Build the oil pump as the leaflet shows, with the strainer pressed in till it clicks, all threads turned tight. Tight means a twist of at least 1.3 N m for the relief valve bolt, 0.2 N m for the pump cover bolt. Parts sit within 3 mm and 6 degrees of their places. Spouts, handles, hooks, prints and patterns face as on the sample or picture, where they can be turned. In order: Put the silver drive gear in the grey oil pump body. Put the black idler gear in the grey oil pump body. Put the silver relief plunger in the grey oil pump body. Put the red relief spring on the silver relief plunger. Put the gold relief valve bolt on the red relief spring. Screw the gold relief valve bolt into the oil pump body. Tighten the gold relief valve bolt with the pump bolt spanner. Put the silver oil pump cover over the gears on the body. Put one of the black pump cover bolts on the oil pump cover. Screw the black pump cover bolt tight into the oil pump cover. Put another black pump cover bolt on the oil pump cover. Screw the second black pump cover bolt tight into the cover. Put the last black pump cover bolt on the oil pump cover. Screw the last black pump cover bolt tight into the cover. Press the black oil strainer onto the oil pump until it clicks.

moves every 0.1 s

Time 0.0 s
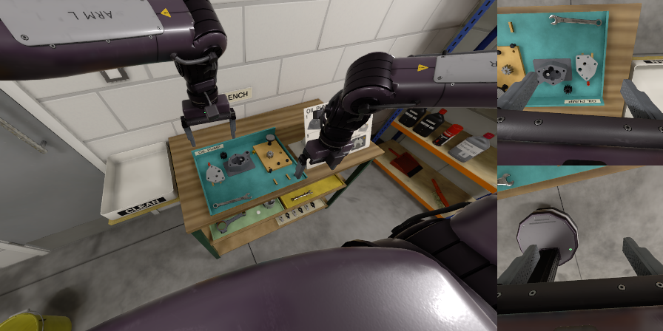C552 R553608326500600500595500530110e611515285 L474590342500600500405500470110e432511280

R500499498 L499499498
B503497500
B509488500
R500500500 B518476500
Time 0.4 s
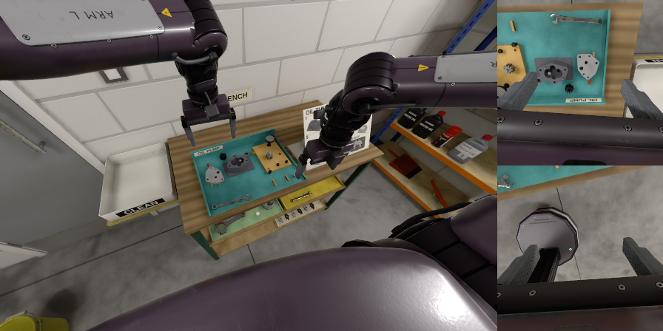C552 R554607327500600500595500530110e612515286 L475589343500600500405500470110e434511282

B526466500
B532459500
B535455500
B535455500
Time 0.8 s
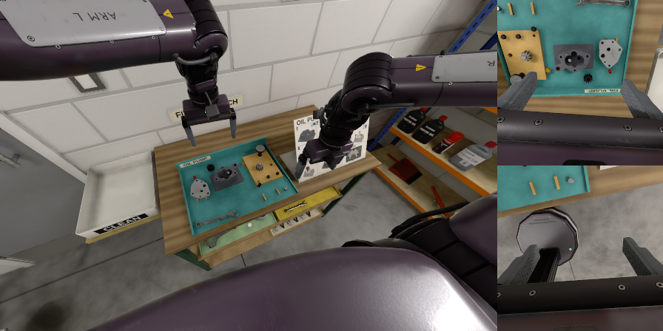C553 R553608326500600500596500530110e609515282 L474590342500600499405500470110e431512277

B532460501
B526466501
B519475500
B511485500
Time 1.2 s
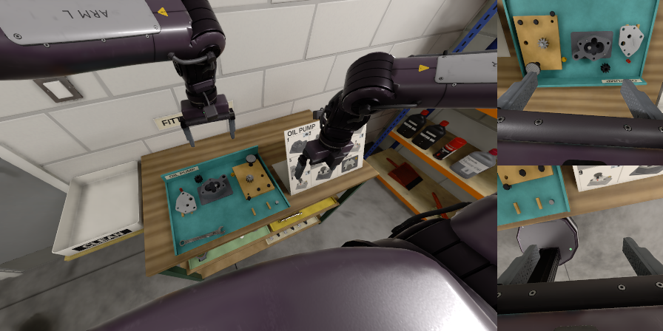C553 R553608325500600500595500530110e609515282 L474590341500600500405500470110e430511277

hold
hold
hold
hold
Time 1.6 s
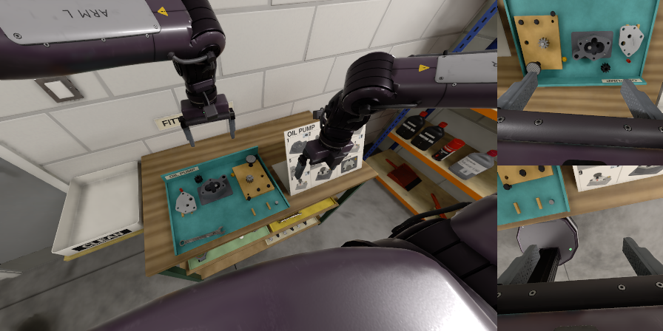C552 R553607326500600500595500530110e611515285 L474589342500600500405500470110e432511280

hold
hold
hold
hold
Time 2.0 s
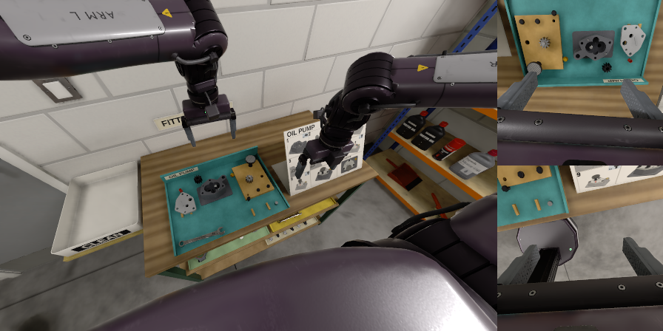C553 R553608326500600500596500530110e611515284 L474590342500600500405500470110e432511280

hold
hold
L495503498500506500460e502498499
L490508499500512500460e500495497
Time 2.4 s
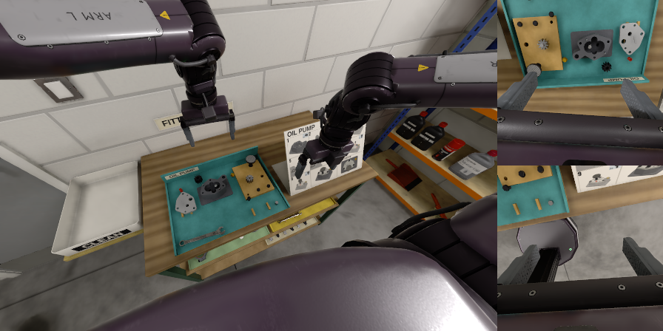C552 R553608326500600500595500530110e611515285 L474590342500600500403500474110e432511280

L484512499500519500460e494497497
L478515498500526500500e490500497
L474518498500530500460e486504498
L472520498500533500471
